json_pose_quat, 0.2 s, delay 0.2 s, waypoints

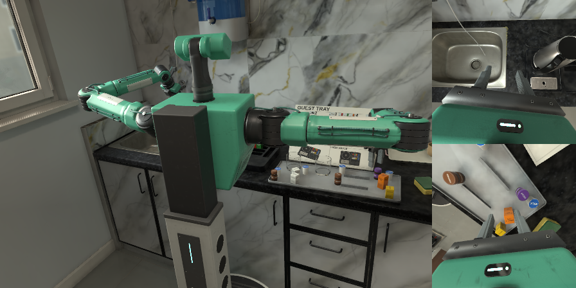R 454 -587 116, 0 0 -100, 78 -62 0, 46. L 581 431 345, 59 -1 -81, -22 -96 -15, 56. Base. Camera -943 -517 804, 83 40 -39, 40 -91 -10
{"right": {"position": [0.454, -0.587, 0.116], "rotation": [0.001, -0.900, -0.435, -0.002], "gripper": 0.046}, "left": {"position": [0.581, 0.431, 0.345], "rotation": [0.038, -0.942, 0.130, -0.306], "gripper": 0.056}, "base": [0.000, 0.000, 0.000]}

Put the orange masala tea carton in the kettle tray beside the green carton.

{"right": {"position": [0.439, -0.626, 0.097], "rotation": [-0.003, -0.907, -0.420, -0.003]}, "left": {"rotation": [0.035, -0.944, 0.128, -0.303]}, "base": [0.000, -0.001, 0.000]}
